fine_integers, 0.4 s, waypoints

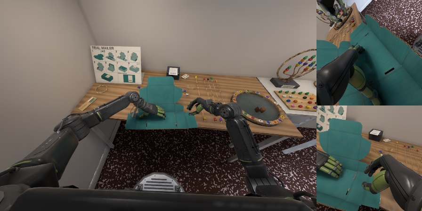R 493 -175 911, 6 53 -84, 100 -1 7, 23, tips 15 19 124, 24 57 125, 6 57 125, -10 40 66, -22 39 60. L 496 58 799, 2 0 -100, -1 100 0, 96, tips 15 36 106, 21 -130 107, 5 -130 108, -12 -131 104, -31 -125 83. Base. Head 2 50. Camera 98 2 1417, 64 2 -77, 4 -100 0
49313,-17547,91133,-19182,-19360,-6255,2266,1521,1942,12392,2410,5740,12544,609,5676,12549,-971,3993,6591,-2166,3875,5959,49562,5770,79902,-102,31236,64,9600,1468,3647,10615,2137,-12983,10669,507,-13006,10762,-1229,-13060,10405,-3081,-12528,8285,0,0,0,355,8735

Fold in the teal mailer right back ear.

55574,-20166,89225,-17671,-17698,-7174,1505,1521,2543,12392,2319,5296,12457,610,5223,12458,-973,3995,6583,-2063,3882,5907,49186,6138,78946,33,31339,818,9600,1491,3638,10622,2130,-12987,10663,652,-11796,11471,-1246,-13106,10409,-3084,-12544,8290,-5,1,-3,352,8736
